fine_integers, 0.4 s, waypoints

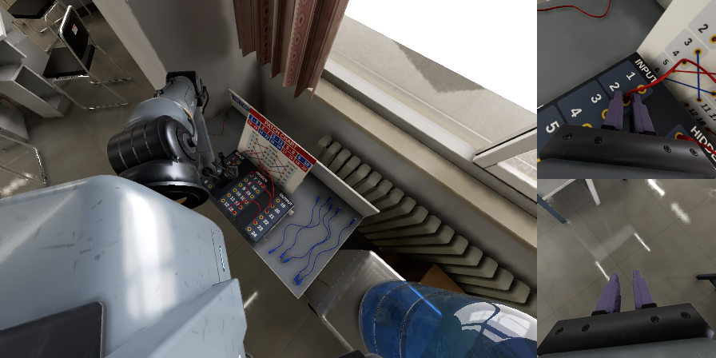R -278 33 821, -51 5 -86, -2 100 7, 24. L 99 506 874, 17 62 -77, 96 -27 0, 17. Base. Head 74 69. Camera 175 54 1745, 10 35 -93, 96 -27 0
-27820,3295,82068,443,-26021,-842,2378,9877,50599,87425,-20885,-15752,-7588,1655,0,0,0,12930,11988

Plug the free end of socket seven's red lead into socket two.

-27819,3314,82022,443,-26020,-844,2378,9883,50640,87418,-20879,-15748,-7594,0,-14,-7,-1,12928,11989
